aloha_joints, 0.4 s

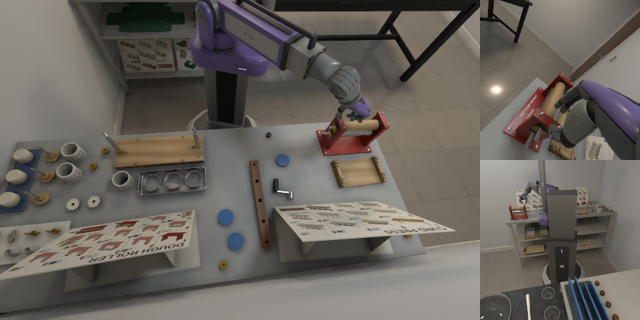R joints -51 96 58 32 -74 -57, 340 527 1055, -2 3 -100, -27 96 3, 32, tips 14 24 122, 23 71 123, 6 71 123, -9 30 74, -18 32 66. Torso joints 696. Base. Camera 905 173 1705, -44 -1 -90, -16 99 7
[-0.890, 1.674, 0.058, 0.567, -1.287, -1.001, 0.35, 0.014, 0.024, 0.122, 0.023, 0.071, 0.123, 0.006, 0.071, 0.123, -0.009, 0.030, 0.074, -0.018, 0.032, 0.066, 0.696, 0.000, 0.000, 0.000]

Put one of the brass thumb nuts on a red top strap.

[-0.887, 1.674, 0.059, 0.559, -1.276, -0.979, 0.38, 0.015, 0.022, 0.122, 0.024, 0.073, 0.123, 0.006, 0.073, 0.123, -0.009, 0.031, 0.077, -0.018, 0.033, 0.070, 0.696, 0.000, 0.000, 0.000]
